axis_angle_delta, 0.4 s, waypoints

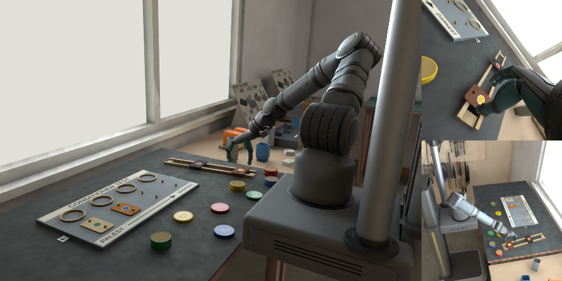R 384 -270 56, 0 0 -100, 99 11 0, 56, tips 13 5 105, 18 73 105, 3 74 105. Base. Camera -66 758 453, 46 -84 -28, -87 -49 2

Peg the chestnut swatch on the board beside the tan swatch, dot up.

position: -0.3 -0.8 -3.5; rotation: -0.04 -0.01 -1.00 1.8; gripper: 5.6; thumb: 0.0 0.0 0.0; index: 0.0 0.1 0.0; middle: 0.0 0.1 0.0
base: 0.0 0.0 0.0
